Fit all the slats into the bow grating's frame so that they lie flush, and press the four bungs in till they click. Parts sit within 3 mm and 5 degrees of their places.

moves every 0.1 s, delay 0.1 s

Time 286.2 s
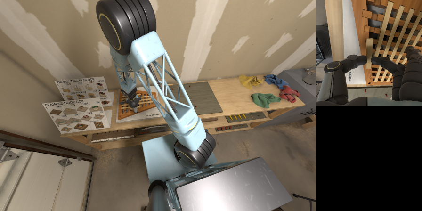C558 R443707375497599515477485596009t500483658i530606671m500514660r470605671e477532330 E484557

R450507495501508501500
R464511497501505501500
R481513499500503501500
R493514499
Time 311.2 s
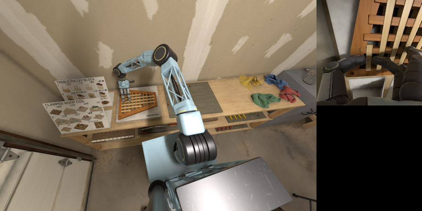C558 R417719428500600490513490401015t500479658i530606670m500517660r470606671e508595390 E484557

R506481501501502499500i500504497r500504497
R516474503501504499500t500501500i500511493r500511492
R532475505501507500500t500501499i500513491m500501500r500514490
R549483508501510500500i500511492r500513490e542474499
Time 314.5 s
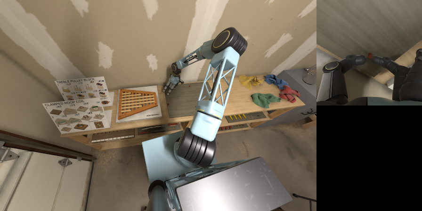C558 R541721446499600499427499431016t500479658i530625657m500518660r470625657e581570376 E484557

R495511501
R498510500
R499507500501500500500
hold
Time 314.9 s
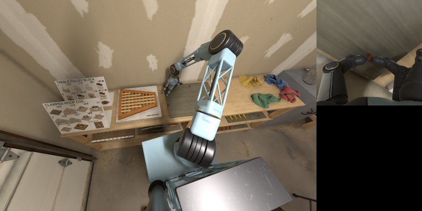C558 R539726447500600500427500431016t500479658i530625657m500518660r470625657e580574378 E484557

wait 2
R500500500t500502500m500498500
Rt500505500m500495500
Rm500495500
Rt500505500m500495500
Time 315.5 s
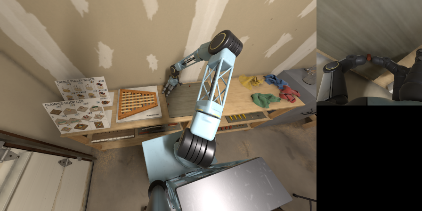C558 R539726447500600500427500431013t500481658i530625657m500517660r470625657e580573378 E484557

Rt500504500m500495500
Rt500499500m500498500
Rt500500499i500498502m500497498r500499501
Rt500501498i500495505m500495497r500494505
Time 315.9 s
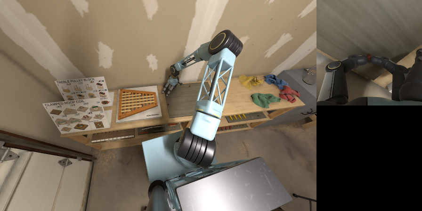C558 R539726447500600500427500431006t500484659i530625657m500513661r470625657e580573378 E484557

Rt500502498i500493506r500493506
Rt500503498i500493506r500493506
Rt500504498i500492506m500495498r500492506
Ri500492506r500492506
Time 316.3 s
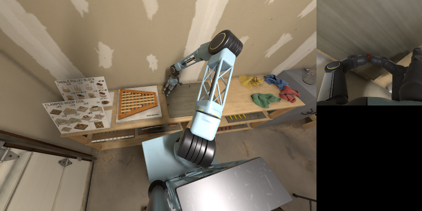C558 R539726447500600500427500431005t500483658i530618663m500512660r470618663e580573378 E484557

Ri500492506r500492506
R500499500i500492505r500492505
R500492500i500492505r500492505
R499483499
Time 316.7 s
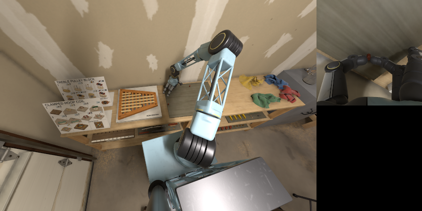C558 R539726447500600500427500431005t500484658i530610669m500512660r470610669e580573378 E484557

R496472497i500493504r500494503
R492465494
R483463488i500495502r500495502
R472468480i500496502r500495502
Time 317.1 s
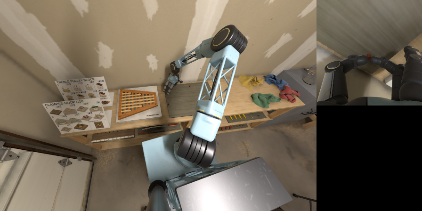C558 R538716445500600501427501431005t500484658i530602673m500512660r470601673e579566374 E484557

R459478472i500497501r500495502
R449486466i500496502r500496502e474479494
R444492462
R444494461
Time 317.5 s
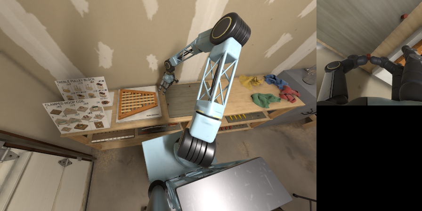C558 R522706435500600501427501431005t500484658i530597675m500512660r470596676e571554370 E484557

R444496461
R444497461
R444497461
R445497461e463492498
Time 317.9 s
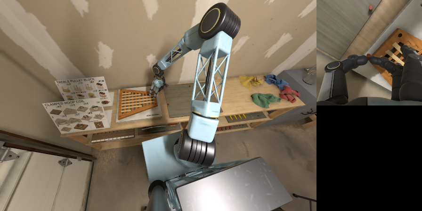C558 R498704419500600501427501432005t500484658i530595676m500512660r470595676e555547369 E484557

R445498461e463494498
R445499461
R444499461
R444500461
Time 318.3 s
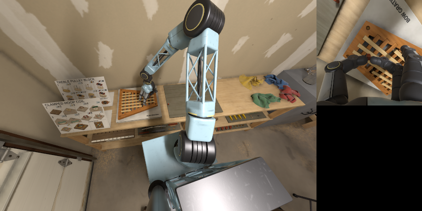C558 R472703401500600501427501432005t500484658i530595676m500512660r470595676e533543367 E484557

R444501461
R444502461
R444503461e457506496
R445505461
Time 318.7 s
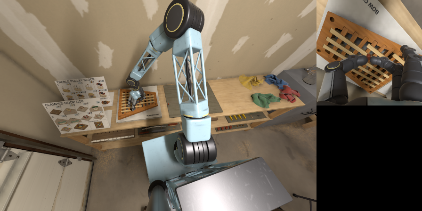C558 R451703387500600501427501432005t500484658i530595676m500512660r470595676e519543365 E484557

R445505462
R445505462
R447505462
R451505465500500500500
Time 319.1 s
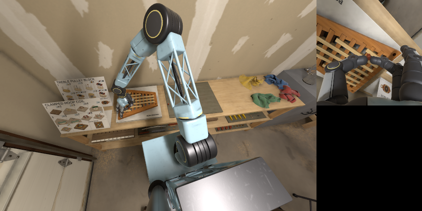C558 R428705371500600500427500432005t500484658i530595676m500512660r470595676e500546362 E484557

R461509472
R473514481
R487515491
R495513497
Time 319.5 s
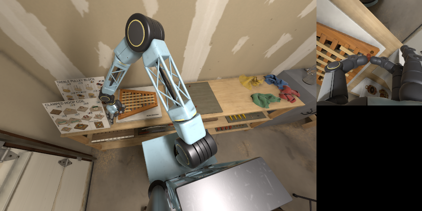C558 R412709360501600500427501432005t500484658i530595676m500512660r470592677e485551358 E484557

R498508500
R499503500
hold
hold
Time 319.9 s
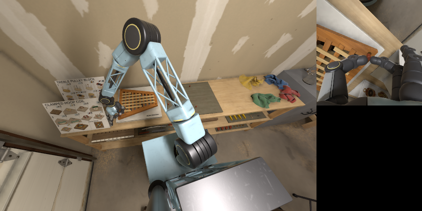C558 R410713359500600500427500432005t500484658i530595676m500512660r470589679e482554359 E484557

hold
R500501499499500501500t500506497i500501499m500492496r500507497
R500503499498500503500m500491495r500506497e507505508
R500504499t500507496i500500499
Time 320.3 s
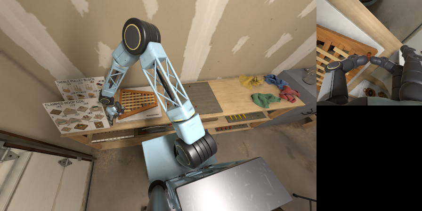C558 R410713359500600500427500432005t500484658i530595676m500512660r470589679e482554359 E484557

R500504500i500499500m500490495
R499504499
R499504499
R500503500
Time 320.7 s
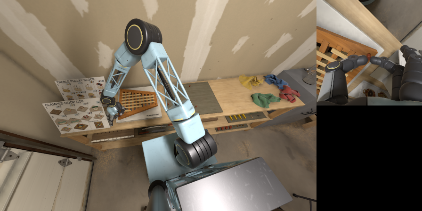C558 R410715359498600498427497432005t500484658i530595676m500512660r470588679e483555361 E484557

R500503500
R499503499
R499504499
R499505499
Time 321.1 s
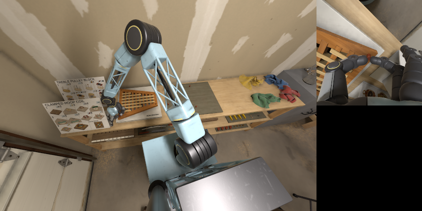C558 R410716359497600499427497432005t500484658i530595676m500512660r470589679e483556361 E484557

R499506499
hold
hold
hold
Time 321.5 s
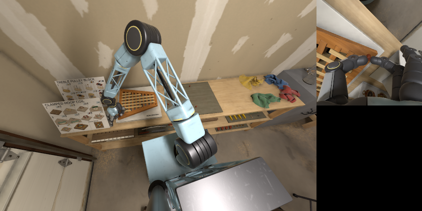C558 R409716358497600498427497432005t500484657i530594676m500513660r470588679e482556361 E484557

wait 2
R500504499t500510495i500504499m500483491r500510496
Rt500515491m500475484
R500506499t500517490i500502500m500473482r500508497
R500508499i500498501r500507497
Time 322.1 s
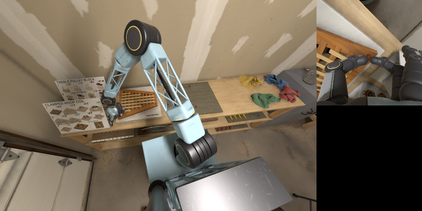C558 R410716359497600499427497432005t500484657i530598675m500513660r470589679e482556361 E484557

R500510499r500506497
R500511498
R500512498
R500514498
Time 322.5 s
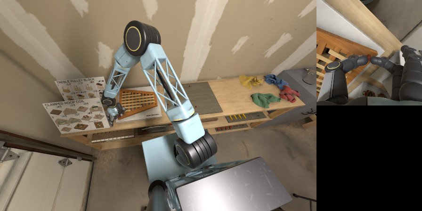C558 R409717359497600499427497432005t500484657i530596676m500513660r470590678e481557361 E484557

hold
hold
Ri500499500r500505498
hold
hold
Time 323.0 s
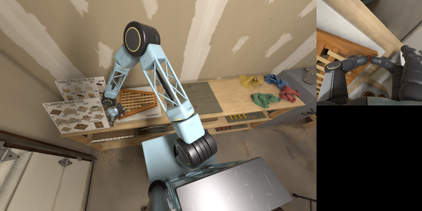C558 R409718359497600499427497432005t500484657i530595676m500513659r470590678e481557361 E484557

R500507498t500509496m500485493r500502499
R500505498t500501500i500501500m500499500r500499500
R500501498t500499500m500500501
R500496498m500501500r500501500
R500489499t500499500m500502500
R503482501t500499500m500502500
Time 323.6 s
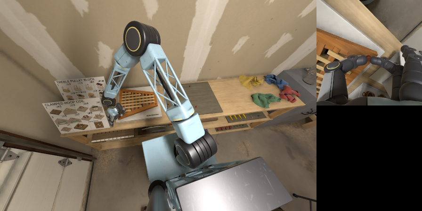C558 R410717358497600498427497432007t500482657i530596676m500512660r470588679e482557361 E484557

R515478509500501500500t500497499m500504500r500503498
R530480517t500498499r500504498
R547486527500502500500t500498500i500508496m500504500r500512494
R557493532500503500500i500517490r500517491e545487511
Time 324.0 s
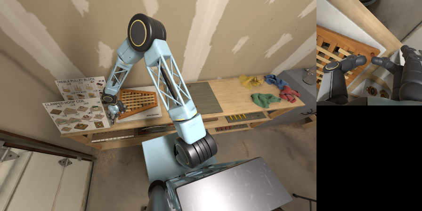C558 R416710361498600499427498432012t500481657i530596676m500516660r470590678e489550360 E484557

R560496534500504499500t500499501i500520487r500522488
R561497534499504499500i500516489r500520488
R560497534500503499500i500513491r500514491
R561497534500503500500i500508494r500511492
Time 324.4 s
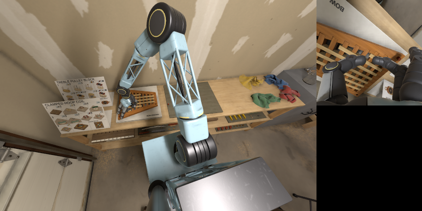C558 R440707374498600499423498436015t500480657i530614665m500518660r470612667e508545364 E484557

R560497534500503500500i500506495r500508493
R560497535500504499500r500506495
R560498534500504499500
R560499534500503499500i500503497e548500502
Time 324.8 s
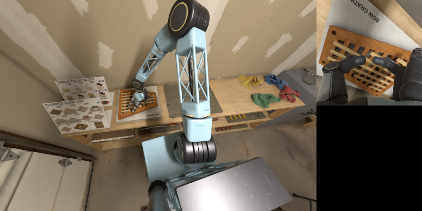C558 R465706388498600499421498439016t500479658i530620661m500518660r470623658e527542365 E484557

R561499534500503499500e548502501
R561499534500504500500e546503500
R559499534501504500500i500503497e544503499
R560499534501503499500i500503497
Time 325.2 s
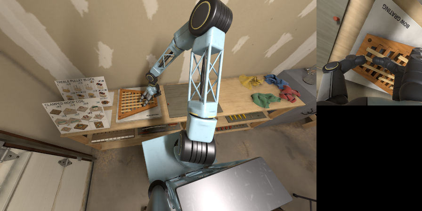C558 R490705402498600499418498443016t500479658i530619662m500518660r470624657e547542366 E484557

R560500534500503499500i500506494
R560500534500503500500
R560501534500504500500
R560501534501504499500
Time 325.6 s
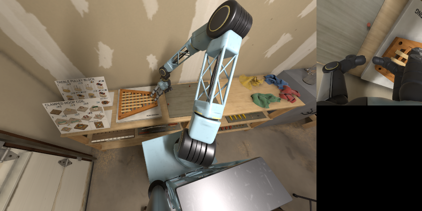C558 R519705418498600499415498448016t500479658i530619662m500518660r470624657e570547364 E484557

R560502534501503499500
R559503534501503499500
R560503534500504499500e535519499
R560504534500504500500
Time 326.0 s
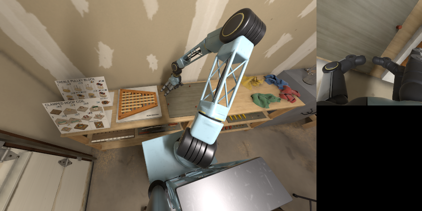C558 R541706430499600499413498451016t500479658i530619662m500518660r470624657e581551364 E484557

R560504534501503500500
R561505534501503499500
R560504533501503499500
R558505533501503499500
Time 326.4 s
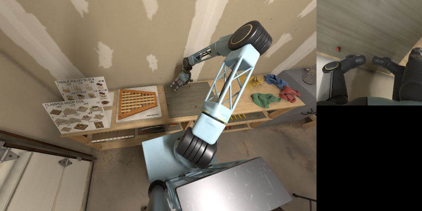C558 R566708444499600499410498455016t500479658i530619662m500518660r470624657e594561364 E484557

R552507529501503499500
R542512524501503499500
R528519516e511526507
R516524509
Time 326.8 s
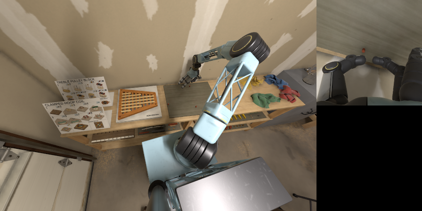C558 R588711456499600499409499459016t500479658i530619662m500518660r470624657e602572366 E484557

R506523504
R500517502
R499509500
R500503499
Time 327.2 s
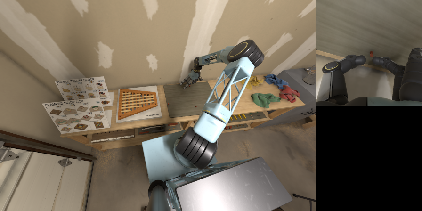C558 R592719459500600499408499460016t500479658i530619662m500518660r470624657e604580368 E484557

hold
hold
hold
hold
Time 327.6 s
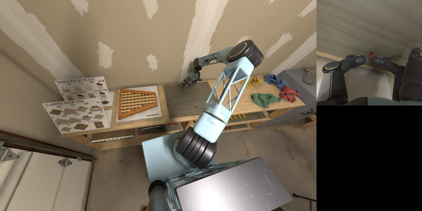C558 R592720458500600500408500460016t500479658i530619662m500518660r470624657e604580368 E484557

R497503500500501500500
R495507500
R494510500
R494511500
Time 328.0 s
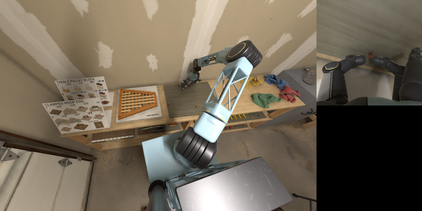C558 R591722458500600500408500461016t500479658i530619662m500518660r470624657e604581369 E484557

R496509500
R498507500
hold
R500501500
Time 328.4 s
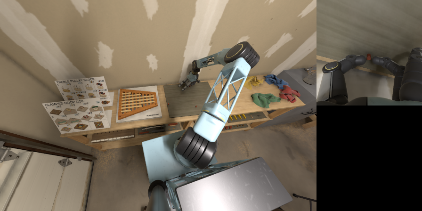C558 R590726458500600500408500461016t500479658i530619662m500518660r470624657e603583371 E484557

R500500500t500502500m500499500
Rt500505500m500496500
hold
Rt500504500m500496500
Rt500504500m500496500
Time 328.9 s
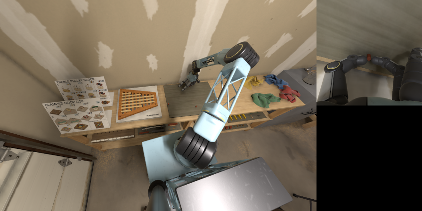C558 R590726458500600500408500461008t500483658i530619662m500515660r470624657e603583371 E484557

Rm500496500
Rt500504500m500496500
Rt500500499i500505495m500498499
Rt500502498i500502498m500495497r500494505
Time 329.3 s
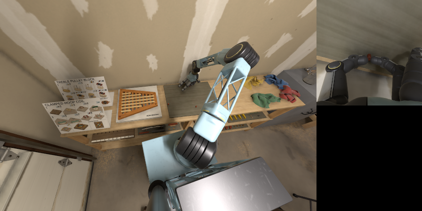C558 R590726459500600500408500461005t500485659i530619662m500513661r470624657e603583371 E484557

Ri500497502r500493506
Rt500504498i500494504m500494497r500492506
Ri500494504r500492506
Ri500497502r500492506
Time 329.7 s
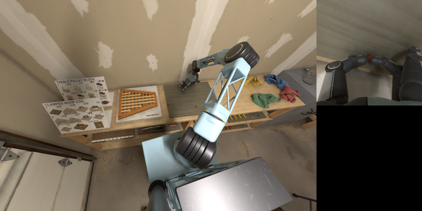C558 R590726458500600500408500461005t500484658i530610669m500513660r470617663e603583371 E484557

Rr500492505
Ri500502498r500492505
R500499500r500492505
R500493500i500503498r500492505
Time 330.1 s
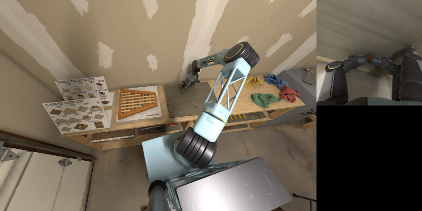C558 R590726458500600500408500461005t500484658i530603673m500513660r470607670e603583371 E484557

R499485500r500492505
R497474498r500492504
R493466495500499500500
R485463490500497500500
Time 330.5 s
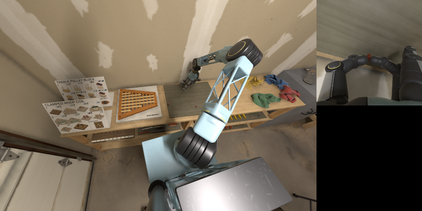C558 R589718458500600500408500461005t500485658i530604673m500513660r470598675e602579369 E484557

R477467484499495500500r500497501
R465475476499493500500e493471487
R455483470499491500500
R449489465500489500500
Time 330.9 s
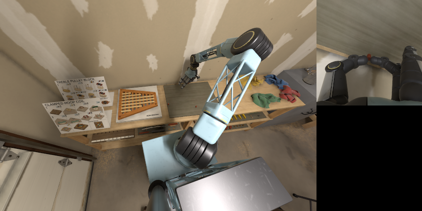C558 R577706450500600500412500453005t500485658i530605673m500513660r470595676e599566364 E484557

R447493464500489501500
R446495463499489501500
R447496464499489500500
R447497464499489500500
